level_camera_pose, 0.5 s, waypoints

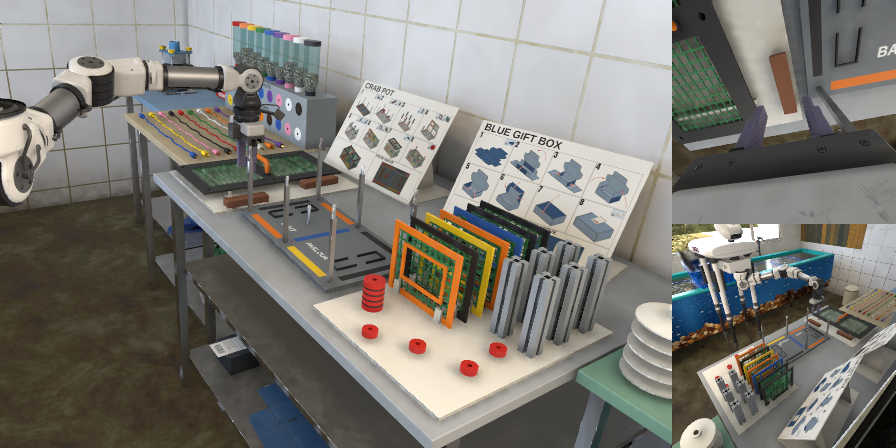R -202 491 1443, -1 100 0, 54 1 -84, 50. Base. Camera 1405, 3 41 91, 100 -6 0
R449623611499600500554501416050 B500500500

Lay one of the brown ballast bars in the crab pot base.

R450644610500600500554500416050
